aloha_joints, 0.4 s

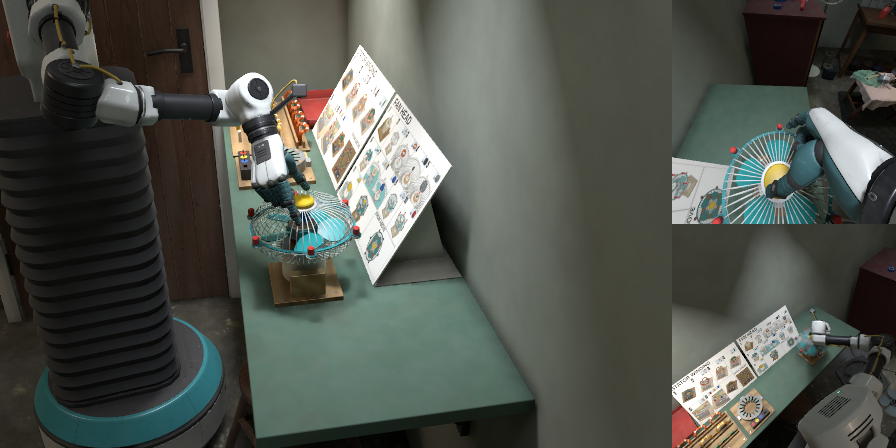R joints -18 79 106 36 -81 154, 393 -618 217, 51 -9 -86, -45 -88 -17, 65, tips 9 -8 123, 15 102 124, 6 43 74, -10 41 66, -21 39 60. Torso joints 439. Base. Camera 74 -1760 848, 28 82 -50, 95 -32 -1
[-0.313, 1.380, 1.849, 0.623, -1.415, 2.683, 0.68, 0.009, -0.008, 0.123, 0.015, 0.102, 0.124, 0.006, 0.043, 0.074, -0.010, 0.041, 0.066, -0.021, 0.039, 0.060, 0.439, 0.000, 0.000, 0.000]

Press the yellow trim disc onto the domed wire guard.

[0.095, 1.134, 1.588, 0.518, -1.688, 2.170, 0.74, 0.015, -0.012, 0.123, 0.016, 0.105, 0.123, 0.006, 0.043, 0.074, -0.010, 0.041, 0.067, -0.021, 0.039, 0.060, 0.439, 0.000, 0.000, 0.000]
